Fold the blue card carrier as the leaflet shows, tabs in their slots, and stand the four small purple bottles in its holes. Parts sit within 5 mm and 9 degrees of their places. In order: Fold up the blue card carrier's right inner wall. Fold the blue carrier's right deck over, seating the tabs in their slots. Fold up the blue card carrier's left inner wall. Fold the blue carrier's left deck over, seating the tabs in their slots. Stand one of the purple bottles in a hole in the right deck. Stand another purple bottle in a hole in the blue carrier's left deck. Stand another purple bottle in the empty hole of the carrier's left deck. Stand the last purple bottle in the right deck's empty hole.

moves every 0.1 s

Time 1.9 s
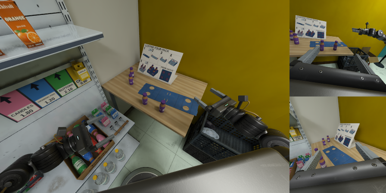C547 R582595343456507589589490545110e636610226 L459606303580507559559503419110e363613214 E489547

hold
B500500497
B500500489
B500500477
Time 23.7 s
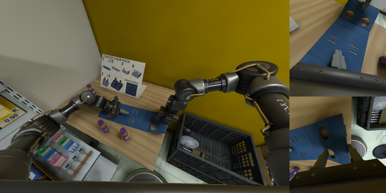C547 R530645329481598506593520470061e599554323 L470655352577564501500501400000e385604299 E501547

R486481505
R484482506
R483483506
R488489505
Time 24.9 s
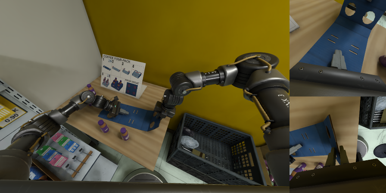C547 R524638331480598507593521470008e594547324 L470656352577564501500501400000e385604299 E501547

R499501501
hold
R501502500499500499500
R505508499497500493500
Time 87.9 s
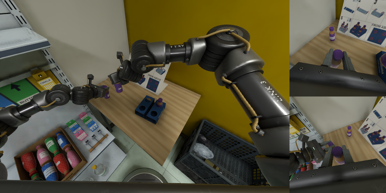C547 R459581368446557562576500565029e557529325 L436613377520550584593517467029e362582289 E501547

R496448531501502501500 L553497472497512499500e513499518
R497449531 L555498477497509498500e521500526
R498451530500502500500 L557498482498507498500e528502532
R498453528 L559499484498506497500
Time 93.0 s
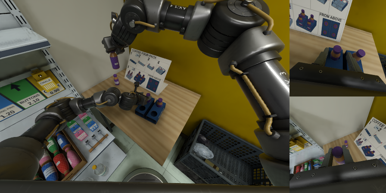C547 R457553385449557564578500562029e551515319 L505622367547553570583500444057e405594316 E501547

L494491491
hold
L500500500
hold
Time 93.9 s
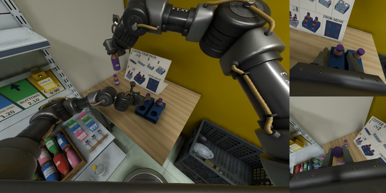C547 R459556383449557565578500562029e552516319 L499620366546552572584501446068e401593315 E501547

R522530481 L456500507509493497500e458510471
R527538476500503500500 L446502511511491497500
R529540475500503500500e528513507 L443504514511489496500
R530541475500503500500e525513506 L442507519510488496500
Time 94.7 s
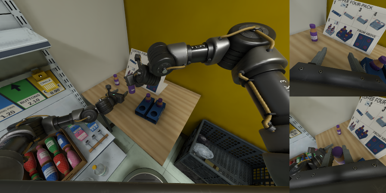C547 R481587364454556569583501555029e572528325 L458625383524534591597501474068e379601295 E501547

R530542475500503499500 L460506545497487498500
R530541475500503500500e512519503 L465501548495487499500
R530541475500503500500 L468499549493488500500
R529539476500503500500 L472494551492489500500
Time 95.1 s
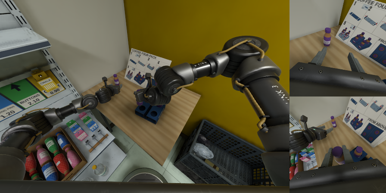C547 R493603354457556571585500552029e577536326 L445626402509540591600499491068e381598300 E501547

R526535479 L474491550491491501500
R520527484499502500500 L477489549492493501500
R513518489 L480489545493495502500
R506508494 L486490534494497501500
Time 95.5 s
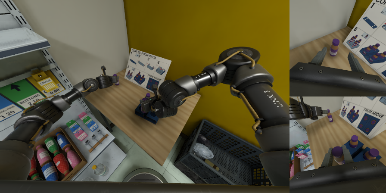C547 R500613348458557571587501550029e580544327 L436622422500549587600500500068e390592310 E501547

L490493521
L496496509
L499498503499500501500
L500499500
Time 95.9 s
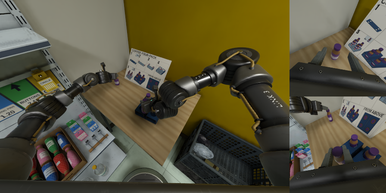C547 R500613348458557571587501550029e580545327 L434620425499552586600500501068e394589314 E501547

R500500500
hold
hold
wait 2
R495500509 L500502503
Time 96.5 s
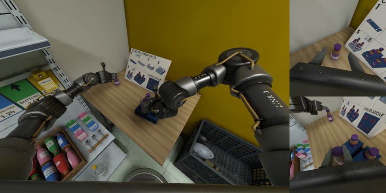C547 R500613348458557571587501550029e580545327 L434620425499552585600501501068e394589314 E501547

R490501519501501499500 L500505507
R488502525 L501508511501500500500
R488505523 L501510514
R493509515 L500512516
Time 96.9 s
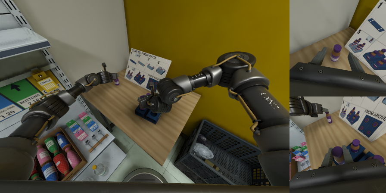C547 R496615356460557572587499549029e581548327 L434623429499551586600500501068e397589315 E501547

R497513506 L500512517500500499500
R500518500e503514500 L501513516
R500521499 L500511515
R500526499 L500509513
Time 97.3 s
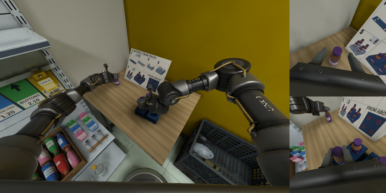C547 R495621358460556572587499549029e581554327 L434628436500551586600500501068e404588319 E501547

R500528499 L500507512
R500522499 L500506509
R500514500 L500504506
R500506500
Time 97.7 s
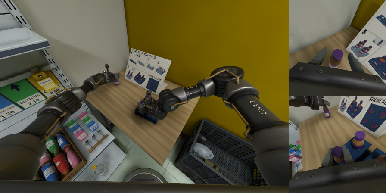C547 R495630358460556572587500549029e582561326 L434631440500551586600500501068e410588321 E501547

hold
L500500500
R500501499499500499529 L500501500500500500460
L500500500500500500460
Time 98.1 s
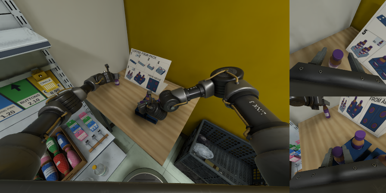C547 R495630358460556572587499549029e583562327 L434631440500551586600499501068e410588321 E501547

L500500500500500500460
L500499500500500500460
L501499500500500500460
R500500500 L500499500500500500463
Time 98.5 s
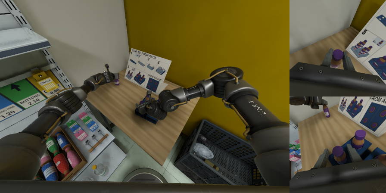C547 R495631357460557572587499549058e582562327 L434631440500551586600500501030e410588321 E501547

L500500500
hold
R501499499 L500498500
R503494495 L500488500
R506488489 L500476500
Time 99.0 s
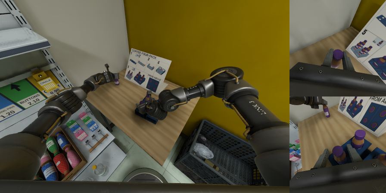C547 R495630357460557572587499549058e583561326 L434630440500551586600500501028e410587321 E501547

R510481481 L500467499
R513477477e500483501 L501468499
R513478479e495479502 L500479499
R510483484500500500500e490479502 L500491500
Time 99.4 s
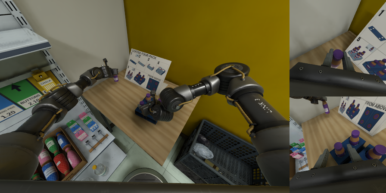C547 R500623349460557572587499549058e583557327 L434619440500551586600499501028e407583322 E501547

R505491491e491488502
Re494495501
hold
R501501500
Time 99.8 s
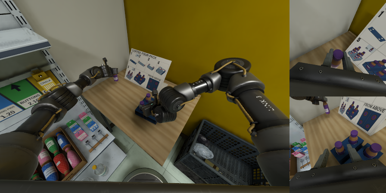C547 R501620347460557572587499549058e581553327 L434619440500551586600499501028e407582322 E501547

hold
hold
hold
R503494504500500500510 L506500495501501499500
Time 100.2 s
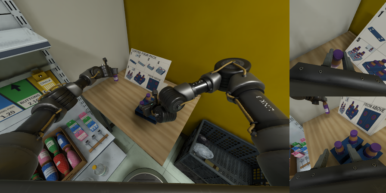C547 R501620347460557572587499549058e581553327 L434619440500551586600499501028e407582322 E501547

R508487510500501500500e511487498 L514501490502502497500
R516475520500502500500e523478494 L527500480503505495500
R522467527500503500500e530473492 L537498472504507493500
R527460533500504500500e536471488 L543494464505508492500
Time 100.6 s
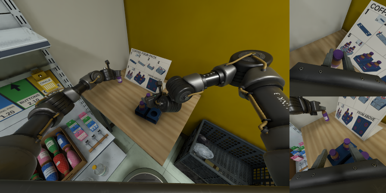C547 R508610355462557573588499547068e589546325 L446619431509547588599492494028e402587318 E501547

R528459534500504500500e535472486 L545489462505509491500
R528457535500504500500e532473485 L545484460505510492500
R527457535500504500500e528476485 L543480460505510492500
R527458534500504500500e525477485 L542477459505510494500
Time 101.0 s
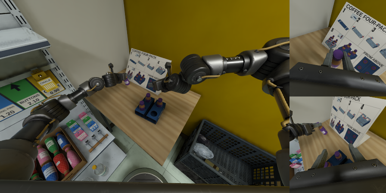C547 R519593369466557575591499542068e602535319 L463612416525540588596482480028e396593312 E501547

R525462532500504500500e521480486 L539475459504510495500
R519471524e514486490 L538474459504511497500
R513481516500502500500e509492493 L537475458504511498500
R506491507e504496497 L536475457504511499500
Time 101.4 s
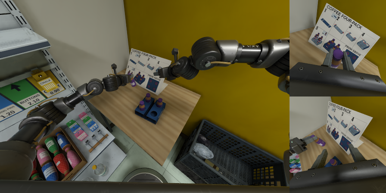C547 R526582378468557576592500539068e608529315 L477602399539534586592480466028e393594310 E501547

R502496503 L536477455503511501500
L536480455502511503500
L538484453501511504500
L539490452500512506500
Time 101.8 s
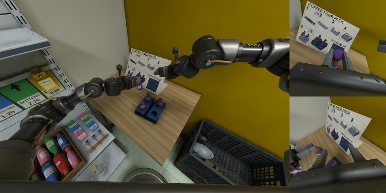C547 R526582379469557576592500538068e608529315 L492596381550533580587484452028e394593311 E501547

L538497452500512507500
L537505453499512508500
R500500499 L537512453498512509500
L536519455498512509500
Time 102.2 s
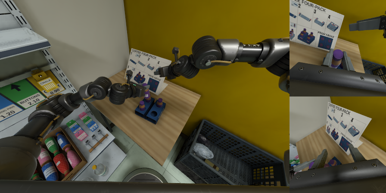C547 R526582378469557576592500539068e608529315 L506598362558540571579493439028e401590317 E501547

L535526458498510509500
L532531462497508508500
L528531466497506507500
L520526475497504505500
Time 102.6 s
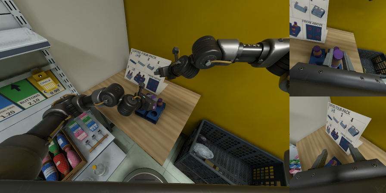C547 R526582378469557576592500538068e608529315 L518610347560549563573499431028e413592320 E501547

L513517484498501504500
L505508493499500502500
L502502497
hold
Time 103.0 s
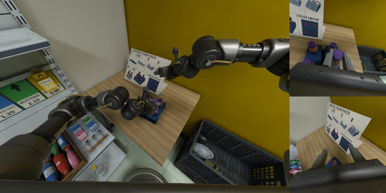C547 R526582378469557576592500538068e608529315 L520613345559551562572500431028e418593320 E501547

hold
hold
hold
L499504500
L497508499500500501500
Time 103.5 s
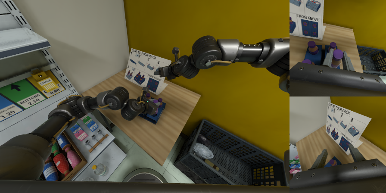C547 R526582378469557576592500538068e608529315 L520614345559551562572500431028e417594320 E501547

L497513499
L499514499
L500519499
L500522499
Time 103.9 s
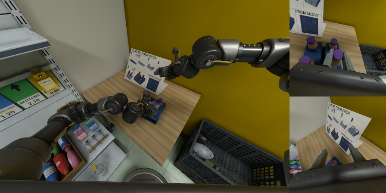C547 R526582378469557576592500538068e608529315 L520621344559552562572500431028e415600316 E501547

L500526499
L500526499
L500520499
L500512500501500500529
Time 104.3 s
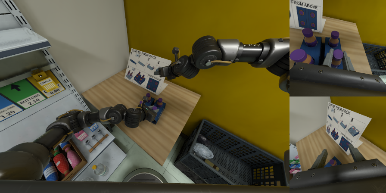C547 R526582378469557576592500538068e608529315 L520630344559552562572500431028e411609309 E501547

hold
hold
L500500500
L499499499
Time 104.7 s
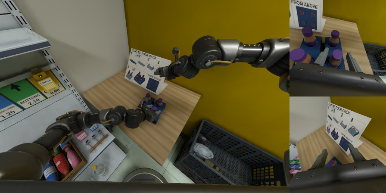C547 R526582378469557576592500538068e608529315 L520631344559552562572501431057e411610308 E501547

L494493493
L488485487
L481477479
L478473475499500499533e493465522
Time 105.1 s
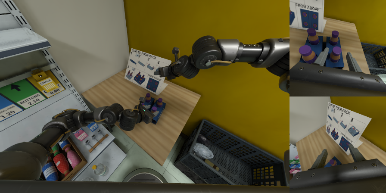C547 R526582378469557576592500539068e608529315 L514624338559551562572500431057e408607309 E501547

L479471477
L483474482500500500500
L486475485
L488480489
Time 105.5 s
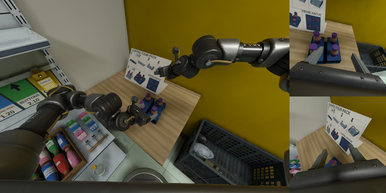C547 R526582378469557576592500538068e608529315 L508613330560550562572500430090e412581324 E501547

L491485494
L493491496
L494493497e525453507
L495493497e525454505
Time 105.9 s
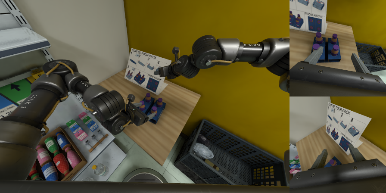C547 R526582378469557576592499538068e608528315 L505609329560551562572500431090e423556330 E501547

L498495493499501502500e523444499
L498495493e514430493
L495493497500499501500e508433488
L495493501e502460490
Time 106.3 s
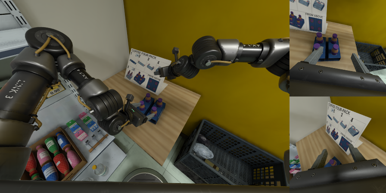C547 R526582378469557576592500538068e608529315 L503607327559551562572501431090e429532329 E501547

Le499486495
L500500500
hold
hold
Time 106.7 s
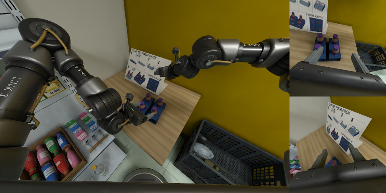C547 R526582378469557576592500538068e608529315 L504607327559552562572500431090e431527327 E501547

hold
hold
hold
hold
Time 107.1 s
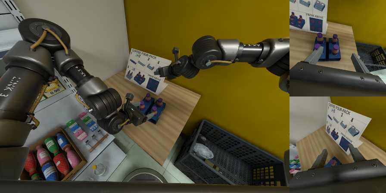C547 R526582378469557576592500538068e608529315 L504607327559552562572500431090e431527328 E501547

hold
hold
hold
hold
hold
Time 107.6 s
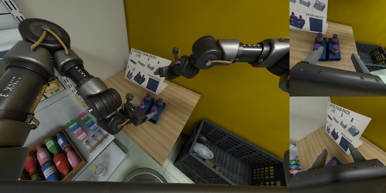C547 R526582378469557576592500538068e608529315 L504607327559552562572500431090e430527328 E501547

hold
hold
hold
hold
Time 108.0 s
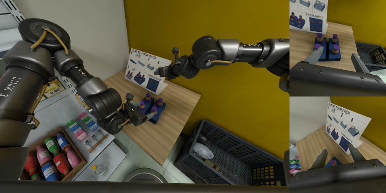C547 R526582378469557576592500538068e608529315 L504607327559552562572500431090e430527328 E501547

done
